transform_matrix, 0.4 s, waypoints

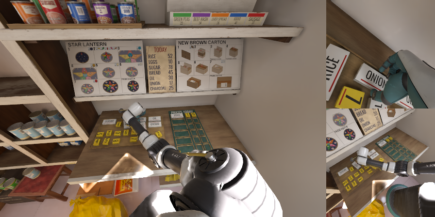R 623 -365 33, 1 -1 -100, 76 -64 2, 28, tips 15 17 124, 15 77 125, 6 44 74, -10 41 66, -21 39 59. Base. Head -45 40. Camera 53 -64 660, 54 -54 -65, -71 -71 0
matrix: 0.644 0.765 0.011 0.623 0.765 -0.644 -0.015 -0.365 -0.004 0.018 -1.000 0.033; gripper: 0.028; thumb: 0.015 0.017 0.124; index: 0.015 0.077 0.125; middle: 0.006 0.044 0.074; ring: -0.010 0.041 0.066; little: -0.021 0.039 0.059
base: 0.000 0.000 0.000
head: -0.785 0.699

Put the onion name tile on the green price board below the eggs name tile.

matrix: 0.637 0.771 0.012 0.621 0.771 -0.637 -0.014 -0.363 -0.003 0.018 -1.000 0.027; gripper: 0.029; middle: 0.006 0.044 0.075; ring: -0.010 0.041 0.065; little: -0.021 0.039 0.060
base: 0.000 0.000 -0.001
